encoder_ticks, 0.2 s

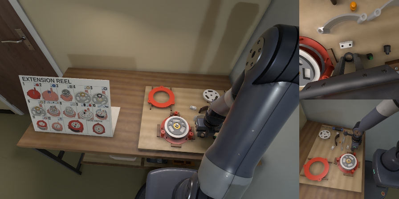R joints 17 34 119 0 27 -17, 352 -86 830, 0 0 -100, 1 -100 0, 29. Torso joints 491. Base. Camera 16 159 1511, 62 5 -78, 7 -100 0
2236,2431,3404,2049,2355,1850,29,491,0,0,2048

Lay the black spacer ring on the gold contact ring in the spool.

2235,2392,3404,2049,2393,1852,0,491,0,0,2048
